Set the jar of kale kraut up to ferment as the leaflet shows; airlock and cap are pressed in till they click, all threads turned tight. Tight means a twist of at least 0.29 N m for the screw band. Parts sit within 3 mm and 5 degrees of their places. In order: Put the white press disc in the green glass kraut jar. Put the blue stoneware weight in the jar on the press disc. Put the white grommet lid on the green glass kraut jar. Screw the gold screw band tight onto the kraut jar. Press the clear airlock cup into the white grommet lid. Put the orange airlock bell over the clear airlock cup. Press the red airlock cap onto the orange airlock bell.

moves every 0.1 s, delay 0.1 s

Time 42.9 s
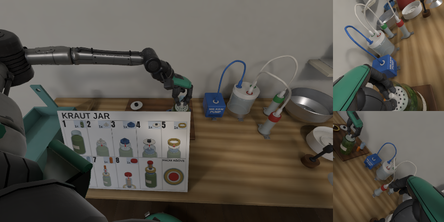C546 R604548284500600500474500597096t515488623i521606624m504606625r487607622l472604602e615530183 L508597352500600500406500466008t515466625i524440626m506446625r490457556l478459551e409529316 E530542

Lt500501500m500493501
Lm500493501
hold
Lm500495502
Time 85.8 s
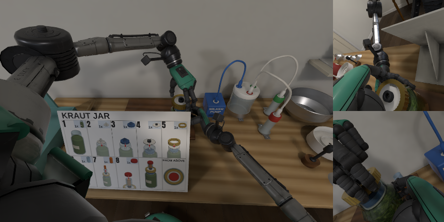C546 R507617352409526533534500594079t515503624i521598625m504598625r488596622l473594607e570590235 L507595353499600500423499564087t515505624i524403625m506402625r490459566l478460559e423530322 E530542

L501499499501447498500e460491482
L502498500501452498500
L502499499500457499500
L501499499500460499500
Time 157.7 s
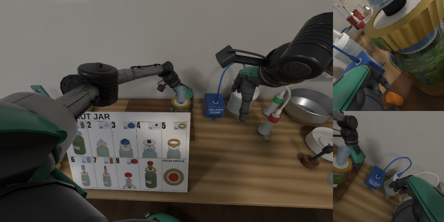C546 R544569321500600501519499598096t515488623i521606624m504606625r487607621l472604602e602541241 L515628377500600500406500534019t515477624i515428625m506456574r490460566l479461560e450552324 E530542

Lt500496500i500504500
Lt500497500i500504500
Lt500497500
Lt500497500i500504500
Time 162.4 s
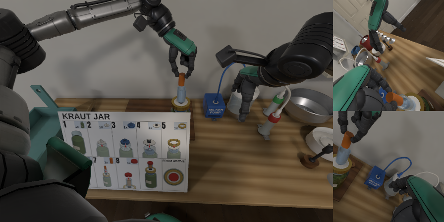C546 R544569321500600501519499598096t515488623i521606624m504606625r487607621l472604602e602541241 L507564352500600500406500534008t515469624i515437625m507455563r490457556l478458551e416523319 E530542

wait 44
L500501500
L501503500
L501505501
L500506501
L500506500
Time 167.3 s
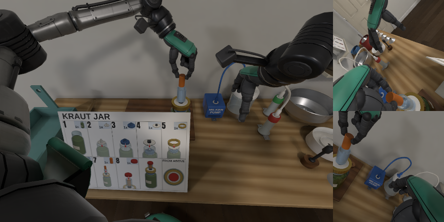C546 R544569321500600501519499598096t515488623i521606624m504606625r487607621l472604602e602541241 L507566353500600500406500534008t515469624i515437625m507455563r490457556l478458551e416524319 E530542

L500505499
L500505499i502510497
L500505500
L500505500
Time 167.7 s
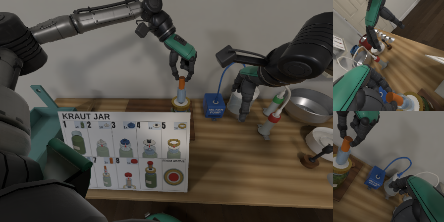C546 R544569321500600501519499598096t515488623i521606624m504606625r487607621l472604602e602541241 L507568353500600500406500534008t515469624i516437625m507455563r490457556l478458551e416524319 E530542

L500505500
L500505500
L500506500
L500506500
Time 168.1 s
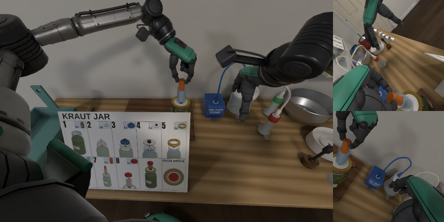C546 R544569321500600501519499598096t515488623i521606624m504606625r487607621l472604602e602541241 L508571353500600500406500534008t515469624i516437625m507455563r490457556l478458551e416525319 E530542

L500505500
L500505499
L500505499
L500505500
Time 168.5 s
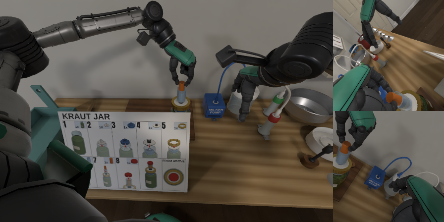C546 R544569321500600501519499598096t515488623i521606624m504606625r487607621l472604602e602541241 L508573353500600500406500534008t515469624i516437625m507455563r490457556l478458551e416526319 E530542

L500505500
L500505500
L500505499
hold
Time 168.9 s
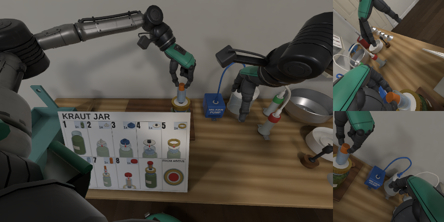C546 R544569321500600501519499598096t515488623i521606624m504606625r487607621l472604602e602541241 L508575353500600500406500534008t515469624i516437625m507455563r490457556l478458551e416527320 E530542

hold
hold
hold
L500500500
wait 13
Lt502491497i501509497
hold
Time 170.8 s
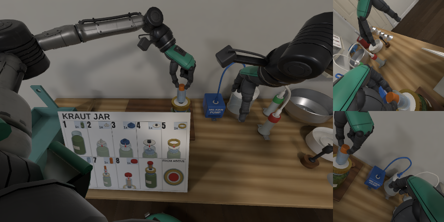C546 R544569321500600501519499598096t515488623i521606624m504606625r487607621l472604602e602541241 L508576353500600500406500534008t515469624i516437625m507455563r490457556l478458551e416527320 E530542

hold
hold
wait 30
Lt500491498
hold
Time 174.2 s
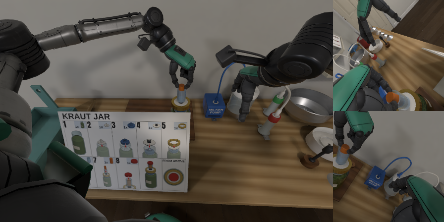C546 R544569321500600501519499598096t515488623i521606624m504606625r487607621l472604602e602541241 L508576353500600500406500534008t516469624i516437625m507455563r490457556l478458551e416527320 E530542

hold
hold
hold
hold
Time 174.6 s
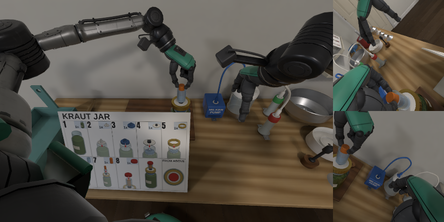C546 R544569321500600501519499598096t515488623i521606624m504606625r487607621l472604602e602541241 L508576353500600500406500534008t515469624i516437625m507455563r490457556l478458551e416527320 E530542

Lt501493498i501505499m500501501
Lt500504501i500492502m499504511
Lt500522503i501478503m498493541r500500503l500501501
Lt498538500i505468501m499458559r500501503l501503503
Lt500535498i506472499m499441549r500501506l501502504
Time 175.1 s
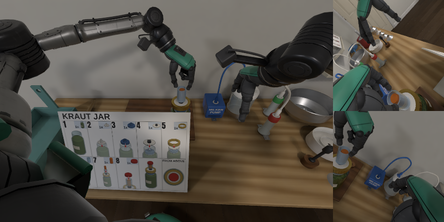C546 R544569321500600501519499598096t515488623i521606624m504606625r487607621l472604602e602541241 L508576353500600500406500534040t515489627i517417628m505450604r490458558l478459552e416527320 E530542

Lt500522497i506481497m501451522r500501504l501502507
Lt501511497i504488497m502477502
Lm501487499r500500502
Lr500500502
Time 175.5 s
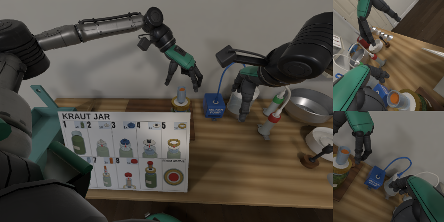C546 R544569321500600501519499598096t515488623i521606624m504606625r487607621l472604602e602541241 L508576353500600500406500534096t515511623i523396625m506401625r490459562l479461558e416527320 E530542

Ll500500501
Lr500500502
hold
hold
Lr500501501
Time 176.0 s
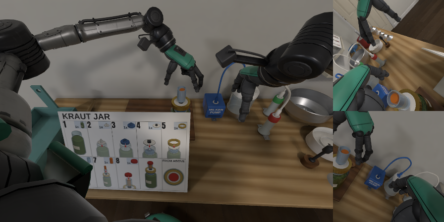C546 R544569321500600501519499598096t515488623i521606624m504606625r487607621l472604602e602541241 L508576353500600500406500534096t515512623i524395624m506394625r490459565l479461559e416527320 E530542

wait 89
L498495499
L498490499
L498492499
hold
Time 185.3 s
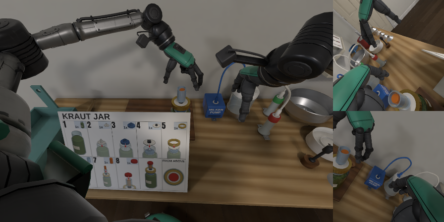C546 R544569321500600501519499598096t515488623i521606624m504606625r487607621l472604602e602541241 L507573352500600500406500534096t515512623i524395624m506394625r490460566l479461559e415526319 E530542

L500500500
hold
hold
hold
hold
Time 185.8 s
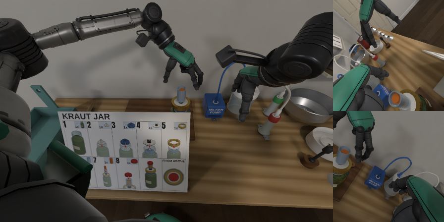C546 R544569321500600501519499598096t515488623i521606624m504606625r487607621l472604602e602541241 L507573353500600500406500534096t515512623i524395624m506394625r490460566l479461559e415527319 E530542

hold
Lt503498501i500498499
Lt529480503i500493497m500493499r500500502l500500501
Lt555450492i502477487m500483496r498494531l500501511
Lt556422472i502470480m499469489r494454554l493481539
Lt523411455i502474479m498463480r487408536l482439539
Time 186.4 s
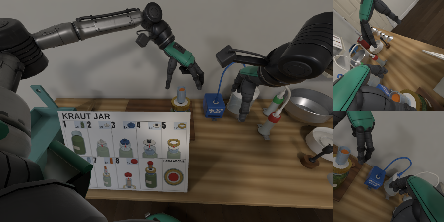C546 R544569321500600501519499598096t515488623i521606624m504606625r487607621l472604602e602541241 L507573352500600500406500534078t570469616i525374613m506376621r488454599l479462575e415527319 E530542

Lt489429459m498477487r492406504l480421516
Li501494494m499488490r499442482l484438490
Lt487487493i500498499m500495495r502488492l496475487
Lt494503504i494517515m499515510r501505503l500492493
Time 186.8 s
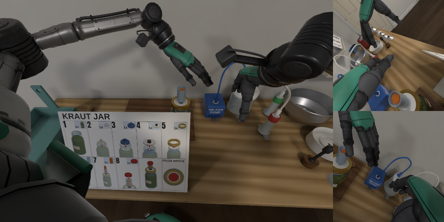C546 R544569321500600501519499598096t515488623i521606624m504606625r487607621l472604602e602541241 L507573352500600500406500534029t561399576i526359600m504350605r480362605l458383591e415526319 E530542

Lt493518511i490550528m499561520r503537516l502513508
Lt484532512i491580524m501598493r507580499l511555510
Lt473542504i497572510m503585459r509585464l517577484
Lt471538495i501543499m501545454r506555449l515560461
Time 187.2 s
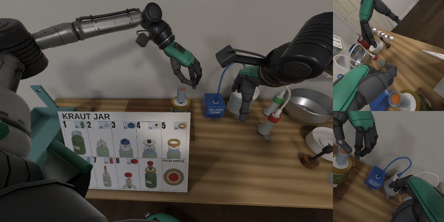C546 R544569321500600501519499598096t515488623i521606624m504606625r487607621l472604602e602541241 L507573352500600500406500534000t544428588i516435628m505445604r487443606l467437600e415527319 E530542

Lt478527493i500512498m500512475r503517461l510525461
Lt489514497i500502499m501502493l504503481
Lt495505497i500502499m500500495r500501494l501500494
Lt498502498i500504499
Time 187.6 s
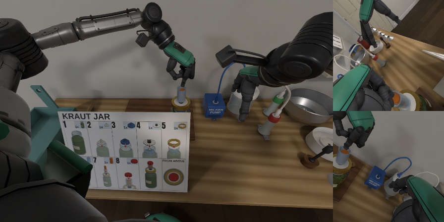C546 R544569321500600501519499598096t515488623i521606624m504606625r487607621l472604602e602541241 L507573353500600500406500534000t523455582i517450625m506457577r490460567l478462561e415527319 E530542

Lm500500497r500500499
hold
Li500501500
L501502501
L503507502
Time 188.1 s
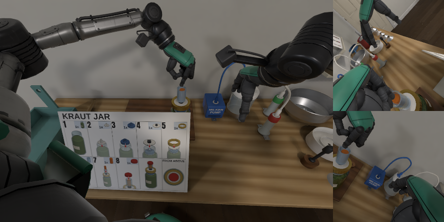C546 R544569321500600501519499598096t515488623i521606624m504606625r487607621l472604602e602541241 L507574353500600500406500534000t521456581i517452624m506457574r490460566l478461560e415527319 E530542

L503510503e504500502
L502510503e504499502
L501508502
L500506500
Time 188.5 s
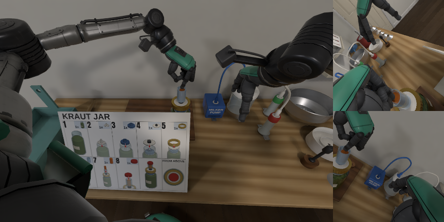C546 R544569321500600501519499598096t515488623i521606624m504606625r487607621l472604602e602541241 L508578354500600500406500534000t521456581i517452624m506457574r490460566l478461560e417527320 E530542

hold
L498502500
L497502500
L497503500
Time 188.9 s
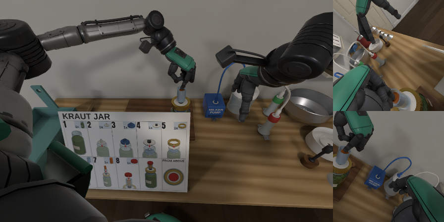C546 R544569321500600501519499598096t515488623i521606624m504606625r487607621l472604602e602541241 L508578354500600500406500534000t521456581i517452624m506457574r490460566l478461560e416527320 E530542

L496503500
L496503500
L496503500
L496503501
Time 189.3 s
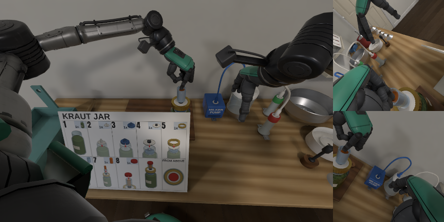C546 R544569321500600501519499598096t515488623i521606624m504606625r487607621l472604602e602541241 L507578354500600500406500534000t521456581i517452625m506457574r490460566l478461560e416527320 E530542

L496503501
L496503500
hold
L497503500
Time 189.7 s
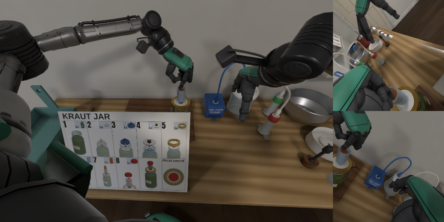C546 R544569321500600501519499598096t515488623i521606624m504606625r487607621l472604602e602541241 L506578354500600500406500534000t521456581i517452624m506457574r490460566l478461560e415527319 E530542

hold
L498502501
hold
L499500500
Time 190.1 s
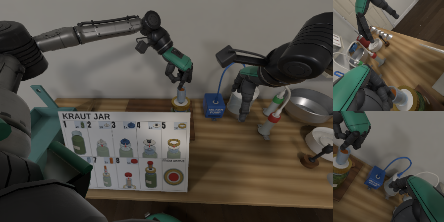C546 R544569321500600501519499598096t515488623i521606624m504606625r487607621l472604602e602541241 L506578354500600500406500534000t521456581i517453624m506457574r490460566l478461560e415527319 E530542

L499495500
L499489500
L501483500
L506479501
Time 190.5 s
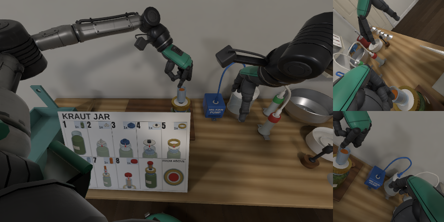C546 R544569321500600501519499598096t515488623i521606624m504606625r487607621l472604602e602541241 L506574354500600500406500534000t521456581i517452625m506457574r490460566l478461560e415526319 E530542

L508481501
L505490500
L501497500
hold
